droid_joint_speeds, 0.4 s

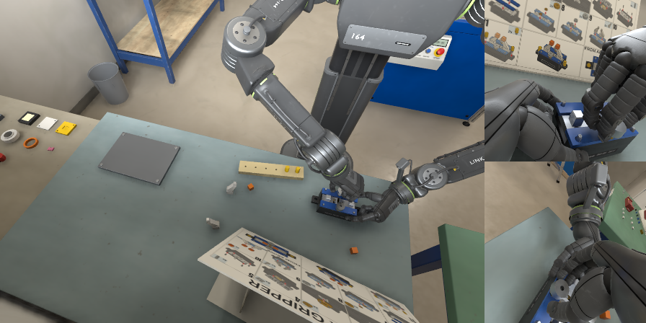R joints 83 27 -107 88 111 -40 -47, 489 -4 62, 1 -2 -100, -6 100 -2, 28, tips 12 19 104, 20 59 105, 6 59 106, -8 33 55, -18 33 50. L joints 51 44 -90 97 -16 -10 147, 511 34 29, 0 -85 -53, -100 0 0, 35, tips 13 -7 104, 13 -72 105, 5 -37 53, -8 -36 47, -18 -35 43. Torso joints 782. Base. Camera 855 -163 677, -52 -17 -84, -30 95 -1

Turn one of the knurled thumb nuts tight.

[-0.07, -0.37, 0.15, -0.65, 0.29, -0.93, -1.28, 0.77, 0.001, 0.009, 0.001, 0.000, -0.010, 0.000, 0.000, -0.014, -0.002, 0.000, 0.000, 0.000, 0.000, 0.000, 0.000, 0.01, 0.01, -0.01, 0.01, 0.01, -0.01, 0.00, 0.75, 0.000, 0.006, 0.003, 0.000, -0.006, 0.002, 0.000, 0.000, 0.000, 0.000, 0.000, 0.000, 0.000, 0.000, 0.000, -0.003, 0.000, 0.000, 0.000]
